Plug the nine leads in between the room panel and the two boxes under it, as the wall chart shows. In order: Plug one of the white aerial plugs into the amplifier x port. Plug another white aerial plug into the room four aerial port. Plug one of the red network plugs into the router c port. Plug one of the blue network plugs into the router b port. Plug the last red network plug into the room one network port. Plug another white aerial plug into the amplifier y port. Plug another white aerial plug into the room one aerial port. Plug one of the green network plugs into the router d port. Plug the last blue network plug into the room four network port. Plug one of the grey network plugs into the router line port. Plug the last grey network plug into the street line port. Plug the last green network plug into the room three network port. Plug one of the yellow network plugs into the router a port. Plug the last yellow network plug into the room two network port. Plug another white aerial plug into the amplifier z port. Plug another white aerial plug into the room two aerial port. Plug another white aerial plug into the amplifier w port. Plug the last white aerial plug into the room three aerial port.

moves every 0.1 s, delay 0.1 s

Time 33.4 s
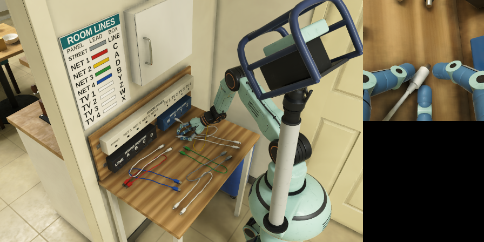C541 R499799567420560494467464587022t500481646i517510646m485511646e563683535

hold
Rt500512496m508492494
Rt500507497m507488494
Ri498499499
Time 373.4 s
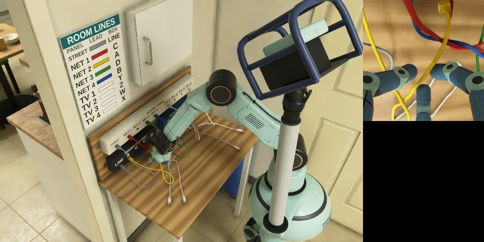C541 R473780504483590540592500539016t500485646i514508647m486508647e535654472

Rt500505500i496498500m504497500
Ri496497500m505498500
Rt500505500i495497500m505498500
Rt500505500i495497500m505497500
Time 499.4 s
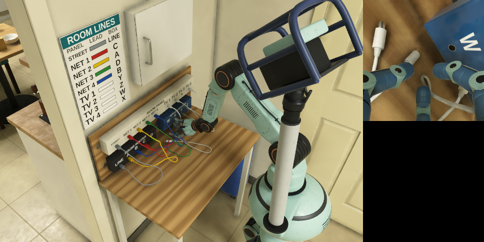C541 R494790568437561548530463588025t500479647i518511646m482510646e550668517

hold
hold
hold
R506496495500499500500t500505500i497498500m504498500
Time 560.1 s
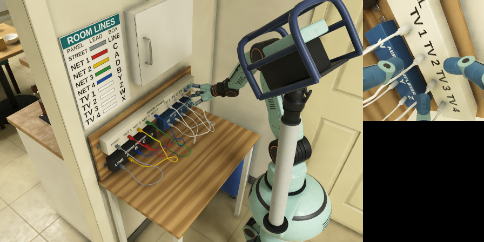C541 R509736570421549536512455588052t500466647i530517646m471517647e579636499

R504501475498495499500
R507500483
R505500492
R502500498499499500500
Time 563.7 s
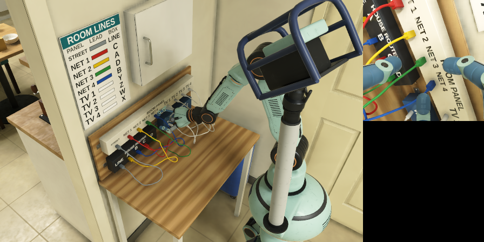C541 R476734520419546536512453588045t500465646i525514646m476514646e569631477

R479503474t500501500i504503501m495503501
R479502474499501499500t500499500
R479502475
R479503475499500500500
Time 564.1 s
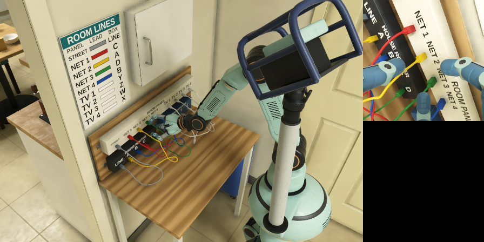C541 R468735511420548536513454588048t500467646i527516646m473516646e565632474

R480503474499500499500
R481502473498499499500i501500500
R483502472
R488502476499498500500
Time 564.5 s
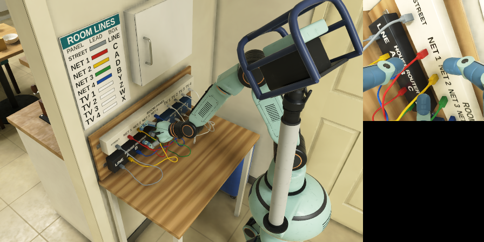C541 R459736499420549535512456589051t500466646i529517647m471517646e560634470

R492501480499498499500
R498501485499498499500
R502501490499498500500
R503500495
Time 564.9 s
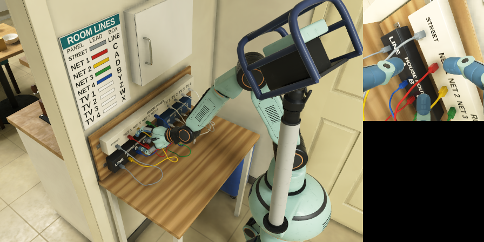C541 R457737491420550532509457590052t500466646i529517647m471517646e558634467

R501500499
hold
hold
Rt500494500i505503500m494503500
Rt500482500i516509500m484509500
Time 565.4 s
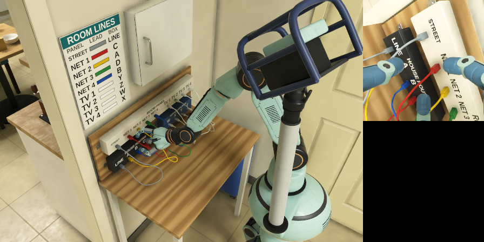C541 R457737490420550532508457590052t500466646i529517647m471517646e558634467

Rt500471500i525515500m475515500
Rt500464500i532518500m468518500
Rt500467500i527516500m473516500
Rt500480500i519511499m481511499
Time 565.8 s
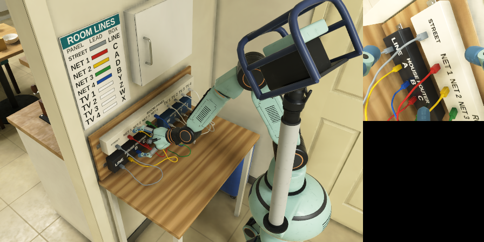C541 R457737490420550532508457590117t500432647i557533648m443533648e558634467

hold
Rt500498499
hold
R501499499
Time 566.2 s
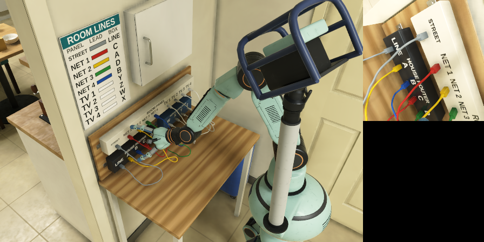C541 R457737490420550532508457590142t500418647i571541647m429541647e559634467

R507496497500500499500
R514492494500501498500
R522490489499504497500
R527490484498506495500
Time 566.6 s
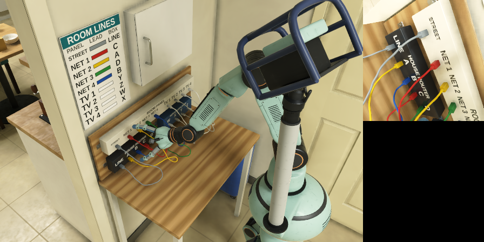C541 R463734488422552534510457590142t500418646i571541647m429541647e565631465

R528495480497507493500
R528501476496509491500
R529506473495510490500
R530508472494510491500
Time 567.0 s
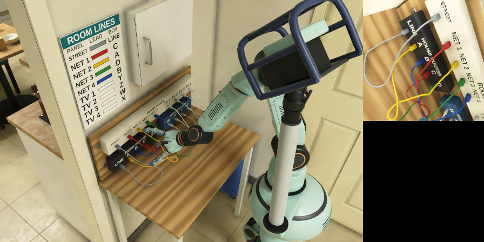C541 R474733479431561539515460590142t500418646i571541647m429541647e572628462

R528504474495508492500
R525499478496506494500
R519497484498504496500
R514497489
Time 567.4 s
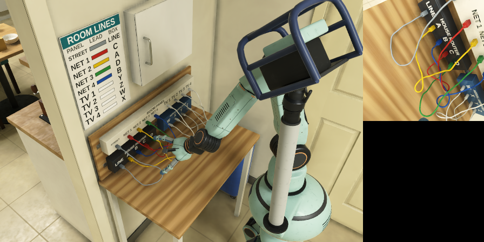C541 R486734469442570542522464591142t500418646i571541647m429541647e578626459

R507498495500501499500
hold
hold
hold
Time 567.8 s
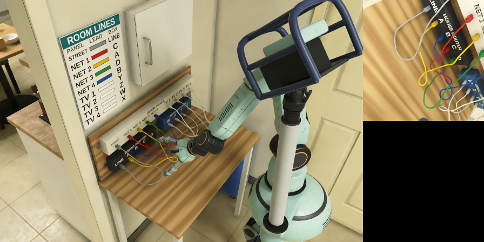C541 R489733467443571542522464590142t500418646i571541647m429541647e581625459

hold
hold
hold
hold
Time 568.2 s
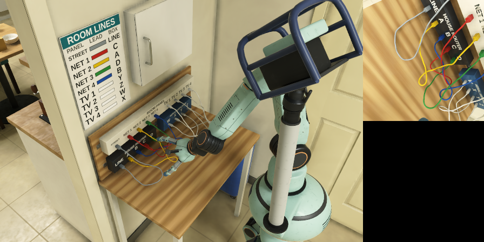C541 R489733467443571542522464590142t500418646i571541647m429541647e581625459

hold
hold
hold
hold
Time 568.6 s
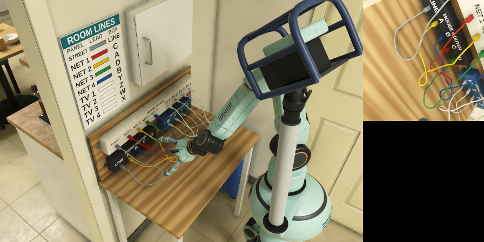C541 R489733467443571542522464590142t500418646i571541647m429541647e581625459

done
